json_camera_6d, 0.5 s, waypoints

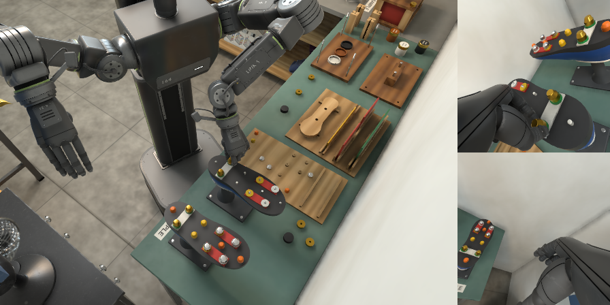R -293 -5 645, -1 55 83, 52 71 -46, 81, tips 13 -10 103, 18 89 104, 3 90 105, -11 90 102, -24 88 86. L 8 21 967, -1 55 83, -43 -75 50, 3, tips 18 -28 104, 13 -51 104, 6 -38 53, -9 -36 47, -19 -35 43. Base. Camera 1015, 2 -55 -83
{"right": {"position": [-0.293, -0.005, 0.645], "rotation": [0.852, -0.430, 0.300, 0.524, 0.714, -0.464], "gripper": 0.081, "thumb": [0.013, -0.010, 0.103], "index": [0.018, 0.089, 0.104], "middle": [0.003, 0.090, 0.105], "ring": [-0.011, 0.090, 0.102], "little": [-0.024, 0.088, 0.086]}, "left": {"position": [0.008, 0.021, 0.967], "rotation": [-0.902, 0.355, -0.247, -0.432, -0.753, 0.497], "gripper": 0.003, "thumb": [0.018, -0.028, 0.104], "index": [0.013, -0.051, 0.104], "middle": [0.006, -0.038, 0.053], "ring": [-0.009, -0.036, 0.047], "little": [-0.019, -0.035, 0.043]}, "base": [0.000, 0.000, 0.000]}

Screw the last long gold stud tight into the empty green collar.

{"right": {"position": [-0.293, -0.005, 0.645], "rotation": [0.852, -0.429, 0.301, 0.524, 0.714, -0.465], "gripper": 0.081, "thumb": [0.013, -0.010, 0.103], "index": [0.018, 0.089, 0.104], "middle": [0.003, 0.090, 0.105], "ring": [-0.011, 0.090, 0.102], "little": [-0.024, 0.088, 0.086]}, "left": {"position": [0.008, 0.021, 0.967], "rotation": [-0.947, 0.260, -0.188, -0.320, -0.794, 0.517], "gripper": 0.000, "thumb": [0.015, -0.065, 0.083], "index": [0.020, -0.016, 0.081], "middle": [0.006, -0.038, 0.053], "ring": [-0.009, -0.036, 0.047], "little": [-0.019, -0.035, 0.043]}, "base": [0.000, 0.000, 0.000]}
